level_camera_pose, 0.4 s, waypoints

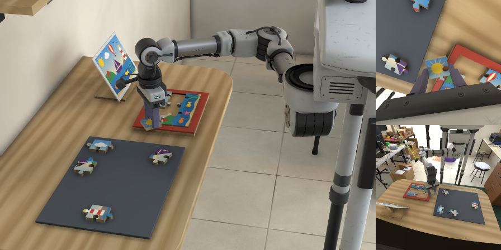R -123 968 1523, 0 100 0, -41 0 91, 48. Base. Camera 1030, -1 54 84, 100 2 0
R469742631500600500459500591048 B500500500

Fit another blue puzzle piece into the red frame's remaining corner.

R469743643500600500517500599038
